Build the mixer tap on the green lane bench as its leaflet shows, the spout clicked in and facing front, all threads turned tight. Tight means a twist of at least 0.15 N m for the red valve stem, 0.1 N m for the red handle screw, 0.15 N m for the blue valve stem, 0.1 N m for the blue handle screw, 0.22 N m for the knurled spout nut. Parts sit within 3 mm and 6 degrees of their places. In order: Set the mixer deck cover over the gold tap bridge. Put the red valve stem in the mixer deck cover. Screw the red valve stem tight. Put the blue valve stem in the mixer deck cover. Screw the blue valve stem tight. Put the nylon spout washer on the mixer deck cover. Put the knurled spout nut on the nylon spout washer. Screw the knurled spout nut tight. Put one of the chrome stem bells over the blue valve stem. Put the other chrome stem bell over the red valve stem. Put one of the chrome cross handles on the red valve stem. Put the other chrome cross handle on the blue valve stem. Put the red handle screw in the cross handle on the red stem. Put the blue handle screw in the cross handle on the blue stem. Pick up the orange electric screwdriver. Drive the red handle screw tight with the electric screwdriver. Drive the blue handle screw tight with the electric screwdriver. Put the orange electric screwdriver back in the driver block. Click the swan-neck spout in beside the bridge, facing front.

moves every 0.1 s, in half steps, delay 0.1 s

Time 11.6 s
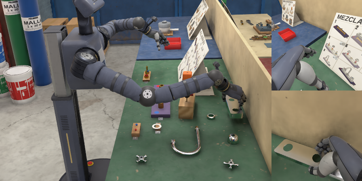C526 R604692609503588547600500493052t515513624i521579626m504579625r487579622l473579609e501664576 L531662742542587473447500415096t515512623i521394624m504394625r487393622l472396602e451641796

Rt501528494i500485497e500492492
Rt501527495l499499500e501482482
R500496500i500485498e500474475
Re501470476
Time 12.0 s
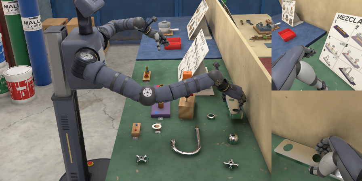C526 R604692609503588547600500493051t515513624i521578625m504579626r487579621l473579609e501663574 L531662742542587473447500415096t515512623i521394624m504394625r487393622l472396602e451641796

Rt501525495i500487498l500499500e498468476
Rt501524496e501466479
Rt501523496m501494498e501466482
Rt501522496i500488498e501466484
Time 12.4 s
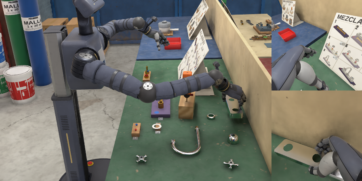C526 R604692610503588547600500493051t515513624i521578626m504579626r487579621l472579609e501656569 L531662742542587473448500415096t515512623i521394624m504394625r487393622l472396602e451642796

Re501466487
Rm500494499e500464489
Rt501524496i500487498e504462493
Rt501525495e504464496
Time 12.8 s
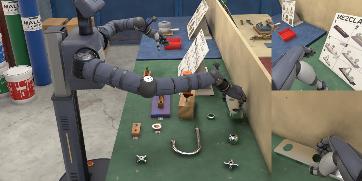C526 R604692609503588547600500493051t515513624i521578625m504579625r487579621l473579609e501649566 L531662742543586473447500415096t515512623i521394624m504394625r487393622l472396602e451642796

R499498499e501464496
Re506466500
hold
hold
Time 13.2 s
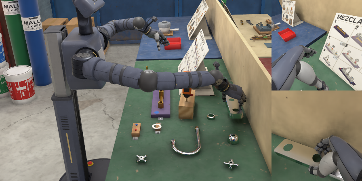C526 R604691609503588547600500493051t515513624i521578625m504579625r487579621l473579609e502641566 L531662742543586473448500415096t515512623i521394624m504394625r487393622l472396602e451642796

hold
hold
R496482501
R492462503t501524496
R487430504499500499500e493454482
